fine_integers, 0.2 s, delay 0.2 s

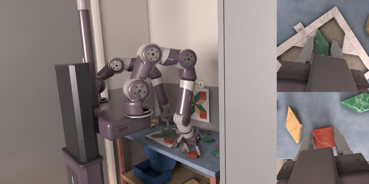R 349 -258 27, 45 7 -89, 15 -99 0, 53. L 459 52 35, 38 38 -84, 71 -71 0, 45. Base. Camera -479 -927 527, 59 79 -16, 79 -61 -8
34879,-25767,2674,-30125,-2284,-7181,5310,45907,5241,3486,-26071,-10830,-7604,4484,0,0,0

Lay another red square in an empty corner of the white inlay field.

35691,-24671,6293,-30173,-2158,-7192,4315,45139,6936,6062,-25802,-11404,-7540,7184,-5,-6,0
